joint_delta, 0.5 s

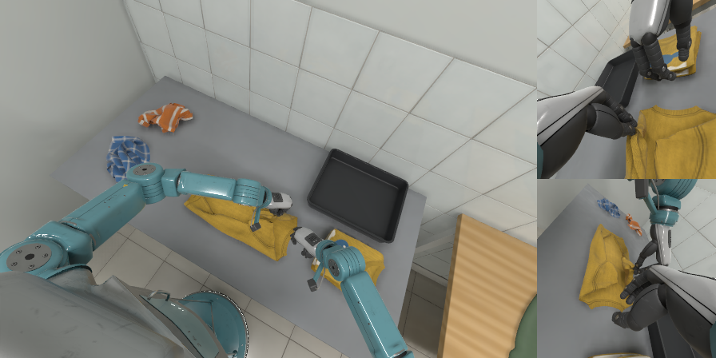R joints 79 46 -83 102 85 -50 -15, 489 -118 908, 0 0 -100, 37 93 0, 27, tips 16 25 124, 21 68 126, 4 68 125. L joints 68 21 -70 93 43 -67 33, 543 8 896, 0 0 -100, -83 56 0, 0, tips 12 -42 125, 22 -49 125, 4 -49 125. Torso joints 301. Base. Camera 249 -99 1692, 42 23 -88, 60 -80 7

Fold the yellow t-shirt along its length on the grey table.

R499518510491536491448501t500499500i500500500m500500500 L446504478576396451626500t508461478i496526486m501512493 B500500500
